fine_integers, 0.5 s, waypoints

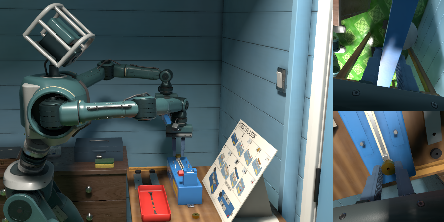R 526 45 902, 0 0 -100, -100 10 0, 22. L 519 406 972, 0 -1 -100, 100 -1 0, 25. Base. Camera 230 -1763 1477, 13 97 -21, 99 -13 2
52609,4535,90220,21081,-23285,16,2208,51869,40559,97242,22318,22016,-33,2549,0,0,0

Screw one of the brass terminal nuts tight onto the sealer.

52624,4534,90133,30180,-8680,11,3308,51937,40534,97325,22324,22020,-32,14,-50,3,-1
